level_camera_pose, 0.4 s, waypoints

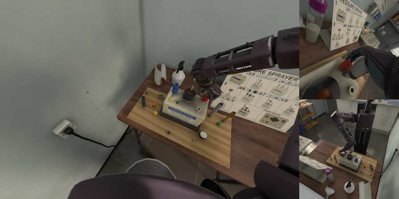R 290 416 324, 0 100 0, 100 0 -6, 29, tips 13 18 104, 20 60 105, 5 59 104, -8 35 47, -19 34 43. Base. Camera 611, 0 80 60, 100 0 0
R572604331500600500600500494029t500500500i500500500m500500500r500500500l500500500 B500500500

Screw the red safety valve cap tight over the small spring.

R572604331499600499589501545034t500498500i500503500m500503500r500499503l500499502
